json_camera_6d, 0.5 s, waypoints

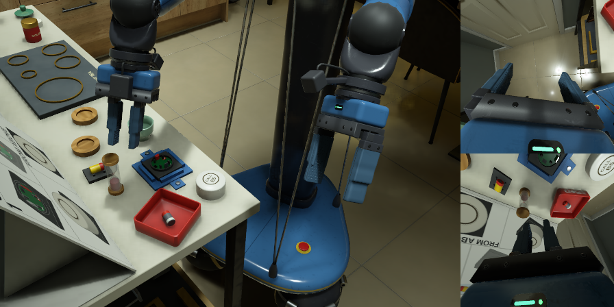R -185 -25 791, -15 95 27, 98 17 -8, 26. L 149 43 660, -24 96 12, -35 -20 91, 94. Camera 632, 3 -76 -65
{"right": {"position": [-0.185, -0.025, 0.791], "rotation": [0.125, -0.251, 0.960, 0.981, 0.173, -0.083], "gripper": 0.026}, "left": {"position": [0.149, 0.043, 0.660], "rotation": [-0.904, -0.177, -0.390, -0.354, -0.204, 0.913], "gripper": 0.094}}

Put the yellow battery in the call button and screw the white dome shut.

{"right": {"position": [-0.219, -0.041, 0.811], "rotation": [-0.730, -0.420, 0.539, 0.608, -0.042, 0.793], "gripper": 0.026}, "left": {"position": [0.149, 0.043, 0.660], "rotation": [-0.904, -0.177, -0.390, -0.354, -0.204, 0.913], "gripper": 0.094}}
